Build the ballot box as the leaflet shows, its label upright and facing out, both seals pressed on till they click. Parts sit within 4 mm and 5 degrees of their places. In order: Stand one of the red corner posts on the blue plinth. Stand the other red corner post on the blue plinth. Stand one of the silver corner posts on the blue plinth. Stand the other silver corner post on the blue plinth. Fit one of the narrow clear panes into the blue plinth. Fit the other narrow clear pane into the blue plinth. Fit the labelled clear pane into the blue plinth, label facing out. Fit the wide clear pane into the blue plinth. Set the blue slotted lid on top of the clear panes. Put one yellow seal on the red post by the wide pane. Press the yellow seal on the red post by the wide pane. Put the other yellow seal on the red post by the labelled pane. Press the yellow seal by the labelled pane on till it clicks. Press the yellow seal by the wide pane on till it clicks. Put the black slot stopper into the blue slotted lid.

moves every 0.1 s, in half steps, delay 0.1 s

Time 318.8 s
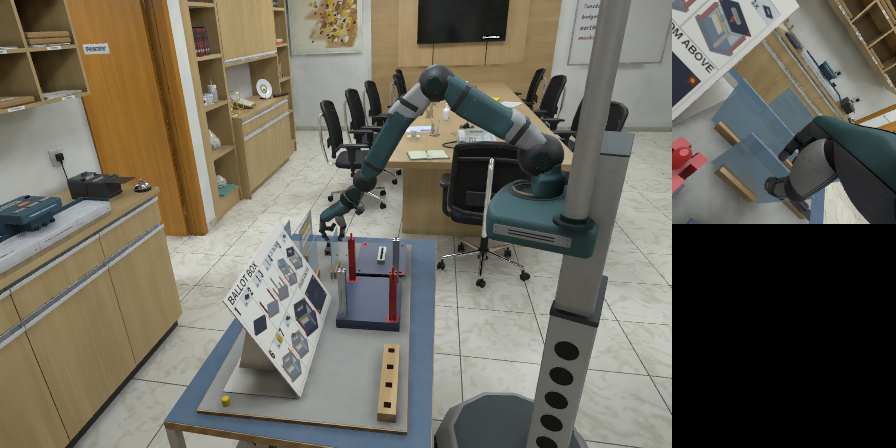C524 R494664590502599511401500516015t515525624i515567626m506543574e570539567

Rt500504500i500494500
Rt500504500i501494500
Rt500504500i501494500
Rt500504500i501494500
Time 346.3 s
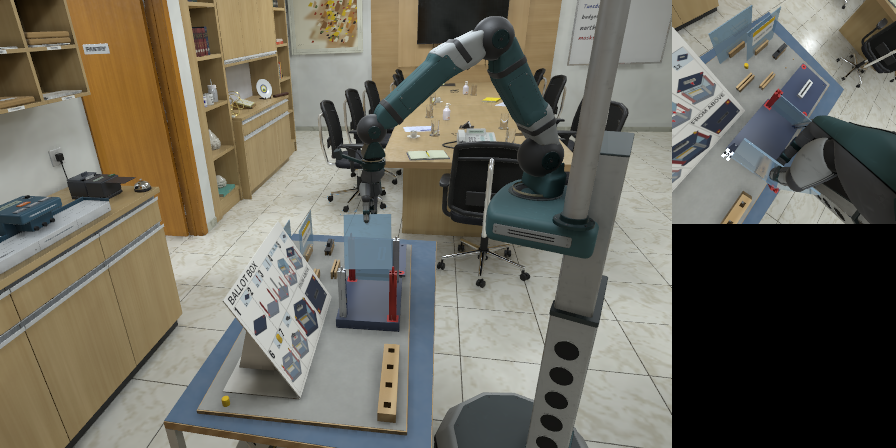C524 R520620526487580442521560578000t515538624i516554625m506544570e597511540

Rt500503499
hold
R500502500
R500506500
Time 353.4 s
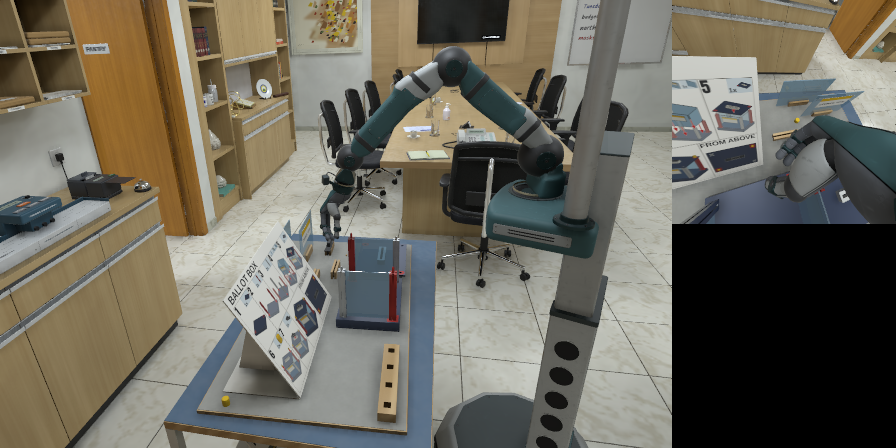C524 R494643553506587451445544571027t515526624i521567625m504568625e576528552

R468500574518470512500
R470500573518470512500
R470500573519472509500
R468500576521472509500
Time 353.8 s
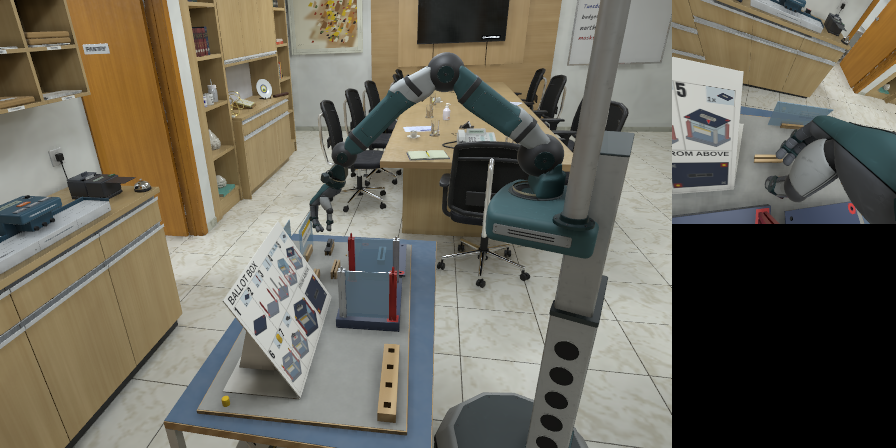C524 R487643569509593464427530561028t515526624i521568625m504569625e574532558

R469500578521472509500
R469498578523472508500
R469498578523472508500
R470498579525474507500
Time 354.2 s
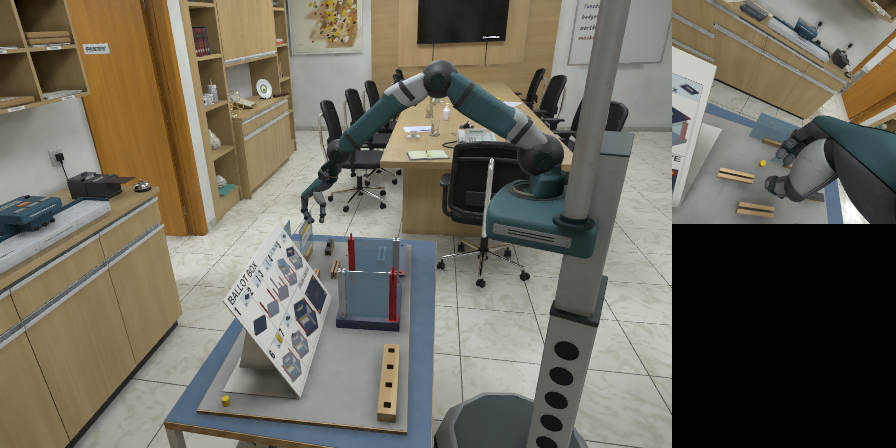C524 R480643586509598481414518547028t515526624i521568625m504569625e571537564

R472498579524474505500
R473498580524476505500
R471500581526476505500
R474510578526476505500
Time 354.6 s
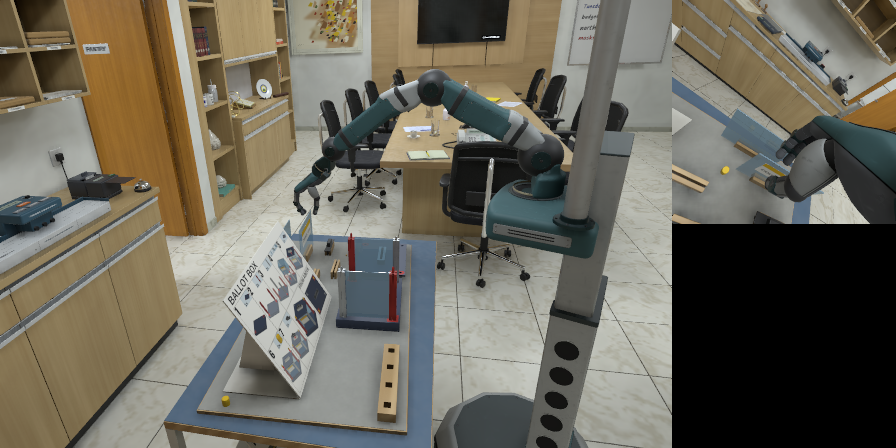C524 R473643603508600500405507532028t515526624i521568625m504569625e569543571

R476528568523478503500
R483540553519484503500
R491540530510492503500
R498530512
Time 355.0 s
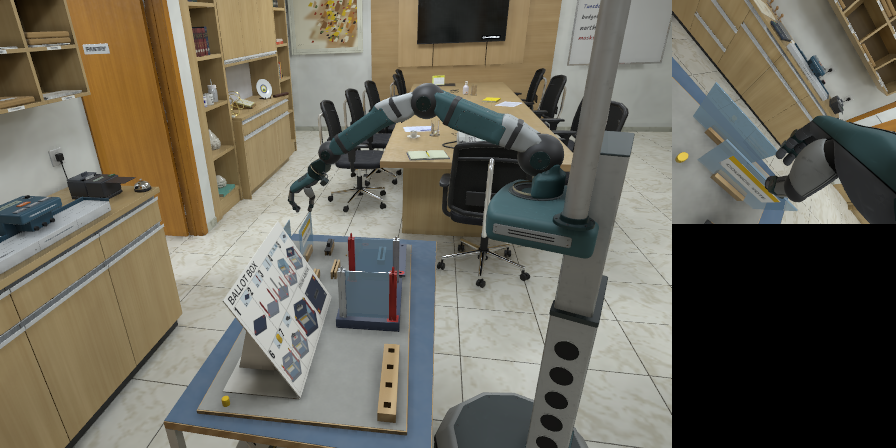C524 R468648618504598518402501517028t515526624i521568625m504569625e566553576

hold
R500502500
R500500500
hold
hold
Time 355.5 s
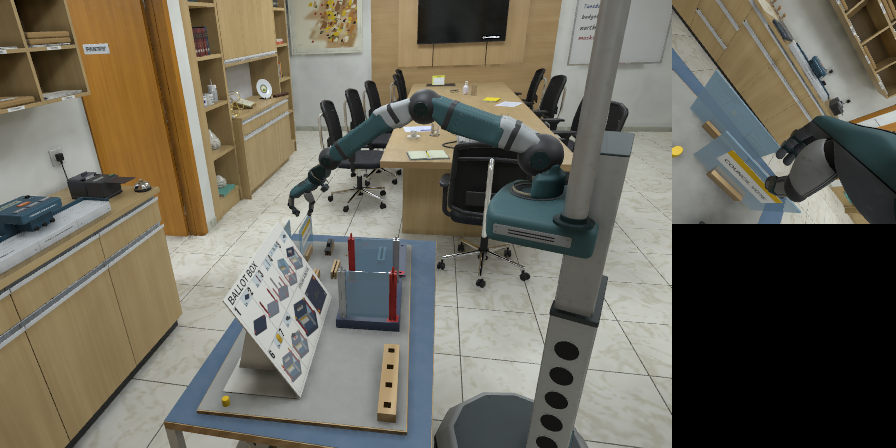C524 R468652619504598519401500517028t515526624i521568625m504569625e565556577

R501514502
R502530506
R501542508502500499500
R500542506
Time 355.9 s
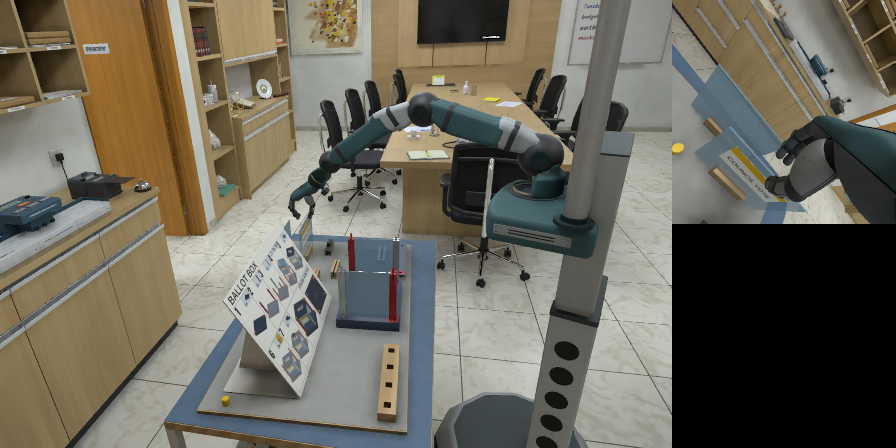C524 R468656620504598519401501517028t515526624i521568625m504569625e564558578

R502536504
R502526504
R501516502
hold
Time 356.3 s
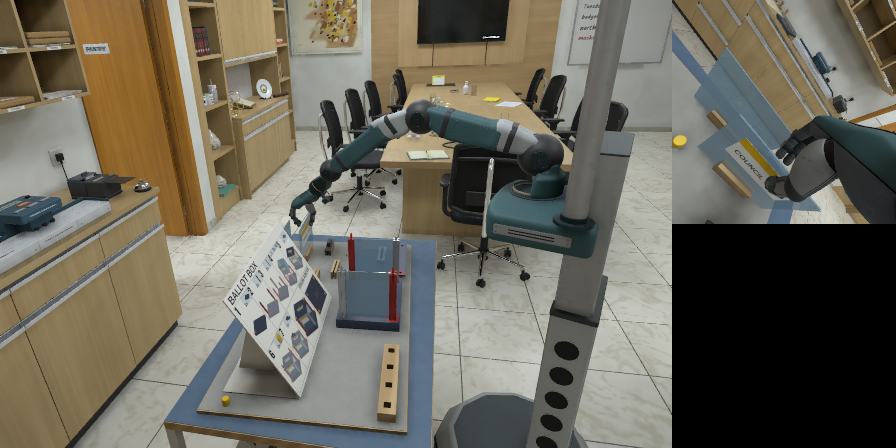C524 R468663621504598520401501517028t515526624i521568625m504569625e563564579

R500500500
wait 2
Rt500505500i500495500m500495500
hold
Ri500495500m500495500
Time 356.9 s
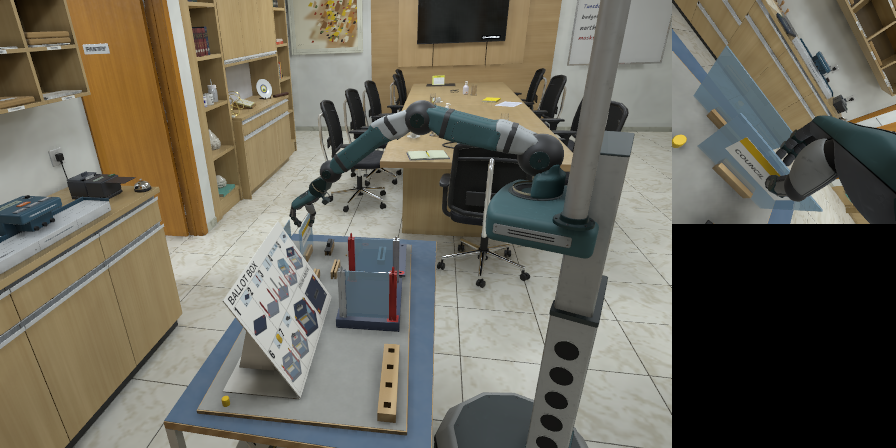C524 R468664621504598520401500517023t515528624i521566625m504566626e563564579

Rt500504500i500495500m500494500
Rt500504500i500495500m500495500
Rt500504500i500495500m500494500
Rt499504500i500495500m500494500
